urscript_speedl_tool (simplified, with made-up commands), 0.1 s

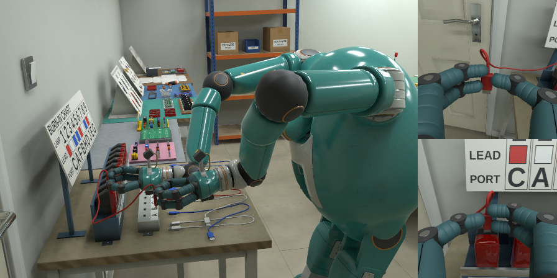R -291 429 1073, -99 -2 -14, -14 -5 99, 4, tips 0 -12 129, 12 8 130, -12 11 131. L -137 398 895, -96 12 -27, -27 2 96, 7, tips 0 13 131, 12 -8 133, -12 -13 132. Base. Camera 587, -1 29 96, 100 4 0

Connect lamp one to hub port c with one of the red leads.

right: speedl(in_tool([-0.009, -0.002, 0.004, 0.17, 0.02, 0.00]), a=5)
right: rq_move(255)
right: set_thumb([0.000, 0.000, 0.000])
right: set_index([0.000, 0.000, 0.000])
right: set_middle([0.000, 0.000, 0.000])
left: speedl(in_tool([0.000, 0.000, 0.000, 0.00, 0.00, 0.00]), a=5)
left: rq_move(255)
left: set_thumb([0.000, 0.000, 0.000])
left: set_index([0.000, 0.000, 0.000])
left: set_middle([0.000, 0.000, 0.000])
set_base([0.000, 0.000, 0.00])
